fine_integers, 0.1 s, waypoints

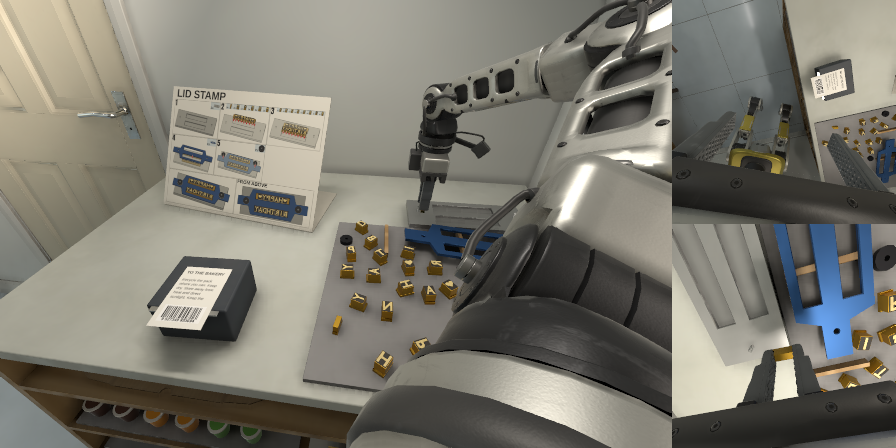R 263 -648 938, 0 1 -100, -44 90 0, 21. L 402 -42 1276, 0 0 -100, 0 -100 0, 110. Base. Head -55 35. Camera 91 -72 1278, 47 -67 -58, -82 -58 0
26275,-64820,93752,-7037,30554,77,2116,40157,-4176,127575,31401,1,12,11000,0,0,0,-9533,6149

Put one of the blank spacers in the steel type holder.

25698,-72213,92581,-6604,30683,-19,1300,40162,-4173,127571,31409,2,6,11000,0,4,0,-9486,6142
